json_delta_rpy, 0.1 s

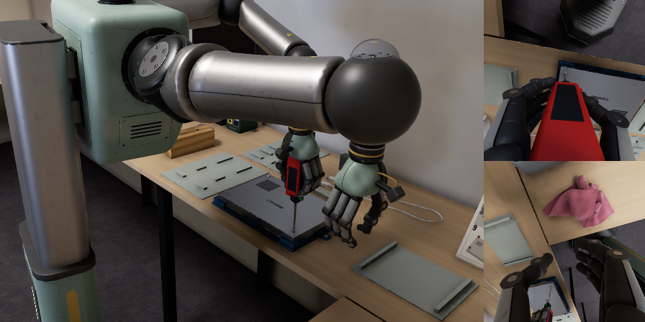R 355 -378 1032, 0 -1 -100, -100 0 0, 36, tips 0 -28 145, 23 26 146, 0 26 147, -23 26 147. L 454 -66 953, 1 -2 -100, -31 95 -2, 35, tips 0 28 145, 23 -23 146, 0 -25 145, -23 -21 146. Base. Camera -230 -948 1532, 46 78 -42, 87 -50 2

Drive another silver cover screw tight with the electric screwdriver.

{"left": {"grip": 0.16}}
